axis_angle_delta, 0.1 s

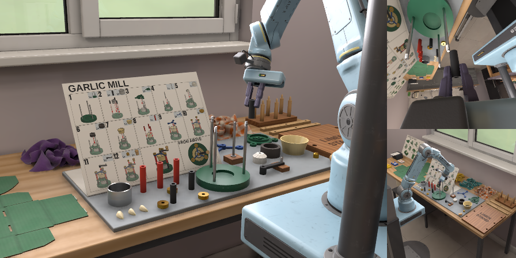R 455 -19 995, -26 43 -86, -85 -53 0, 15. Base. Camera -412 693 1252, 81 -50 -29, -52 -85 1

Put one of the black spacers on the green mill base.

position: 0.3 0.6 -0.1; rotation: -0.68 -0.73 -0.02 0.4; gripper: 1.0
base: 0.0 0.0 0.0
